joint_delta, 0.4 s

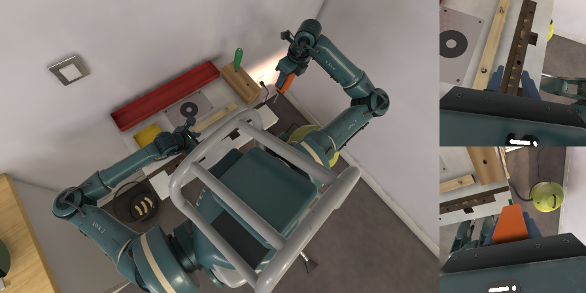R joints 125 94 -98 117 -80 114 26, 306 -441 199, 0 0 -100, -1 -100 0, 42. L joints 76 26 -88 119 -107 53 6, 342 -85 62, 3 -63 -77, -100 -5 0, 38. Torso joints 407. Base. Camera 43 95 884, 27 -25 -93, -60 -80 4

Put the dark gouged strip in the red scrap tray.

R500500501500500501501490 L465575468535506466416500 B500500500
